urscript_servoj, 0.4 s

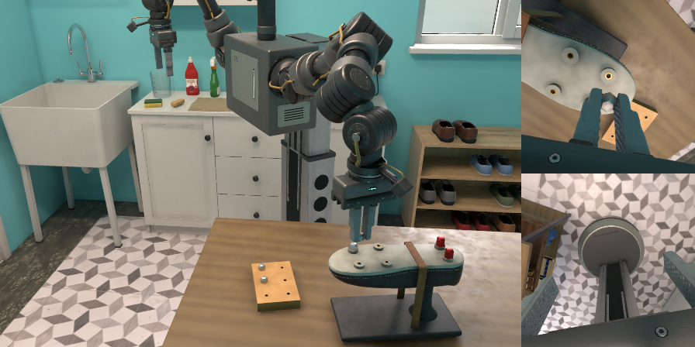R joints 159 7 -122 113 -40 54 -159, 382 -64 399, 0 0 -100, 0 -100 0, 110. L joints -9 119 -32 62 -65 45 151, 260 815 238, 0 0 -100, 100 -10 0, 15. Torso joints 739. Camera 765 1437 726, -39 -82 -42, -90 44 -1
servoj([2.7687, 0.1308, -2.1377, 1.9744, -0.6929, 0.9482, -2.7751]) # right
rq_move(0) # right
servoj([-0.1623, 2.0850, -0.5601, 1.0901, -1.1280, 0.7863, 2.6394]) # left
rq_move(221) # left
set_torso([0.739])

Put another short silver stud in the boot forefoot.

servoj([2.7672, 0.1293, -2.1393, 1.9719, -0.6932, 0.9494, -2.7773]) # right
servoj([-0.1621, 2.0417, -0.5275, 1.0727, -1.1511, 0.7332, 2.7526]) # left
rq_move(232) # left
